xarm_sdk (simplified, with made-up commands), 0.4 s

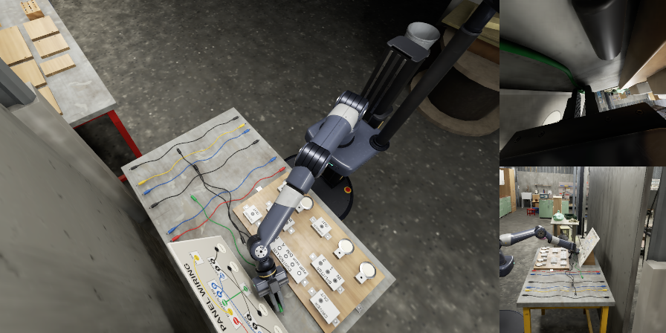R 724 383 15, 17 80 -57, -98 21 0, 11. Base. Camera 841 326 1008, -32 -39 -87, -80 60 3
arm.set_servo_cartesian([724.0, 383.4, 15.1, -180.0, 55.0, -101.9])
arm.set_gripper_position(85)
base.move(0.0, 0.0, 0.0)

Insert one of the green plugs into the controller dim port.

arm.set_servo_cartesian([720.4, 380.2, 40.1, -177.9, 54.0, -98.7])
arm.set_gripper_position(2)
base.move(0.0, -0.2, 0.0)
